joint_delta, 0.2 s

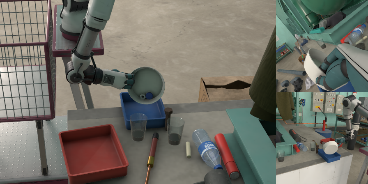R joints 71 57 -25 129 -90 -94 71, 465 -436 150, 67 64 -39, 70 -72 2, 0, tips 16 39 124, 21 54 126, 5 51 124, -13 53 121. Camera 257 -2023 1102, 13 83 -54, 99 -14 2

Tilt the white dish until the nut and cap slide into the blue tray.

R527529514470480467587500t500534482i497474486m499493496r501495498
